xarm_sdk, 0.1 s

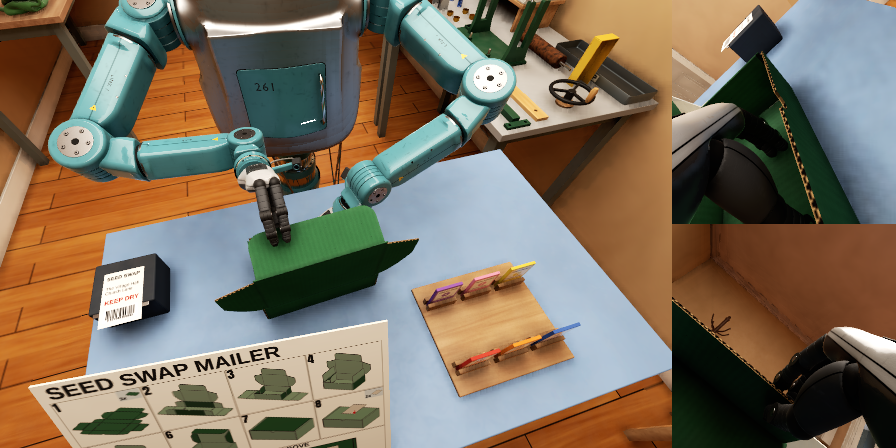R 564 -33 249, 89 15 -44, 43 7 90, 4, tips 15 38 124, 22 56 125, 3 57 125. L 465 30 16, 1 -1 -100, -30 95 -1, 84, tips 15 4 125, 21 -93 126, 4 -97 125. Base. Camera 844 7 667, -56 9 -82, 16 99 0
right.set_servo_cartesian([564.4, -33.2, 248.8, 116.0, -0.3, 99.4])
right.set_gripper_position(35)
right.move_thumb(15.0, 37.5, 123.7)
right.move_index(22.3, 56.0, 124.9)
right.move_middle(3.0, 57.1, 124.8)
left.set_servo_cartesian([465.4, 30.4, 16.3, -179.2, 0.4, -162.5])
left.set_gripper_position(744)
left.move_thumb(14.9, 3.8, 124.7)
left.move_index(20.6, -93.4, 125.9)
left.move_middle(4.5, -97.0, 124.9)
base.move(0.0, 0.0, 0.0)

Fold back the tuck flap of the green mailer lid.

right.set_servo_cartesian([536.8, -53.4, 274.4, 121.5, -0.2, 99.3])
right.set_gripper_position(258)
right.move_thumb(15.0, 23.2, 123.7)
right.move_index(21.3, 70.5, 124.9)
right.move_middle(3.5, 70.5, 124.8)
left.set_servo_cartesian([464.0, 33.5, 5.3, -179.9, 0.1, -162.6])
left.set_gripper_position(612)
left.move_thumb(14.9, -2.6, 125.7)
left.move_index(20.6, -92.4, 126.0)
left.move_middle(4.2, -96.4, 125.7)
base.move(0.0, 0.1, 0.0)
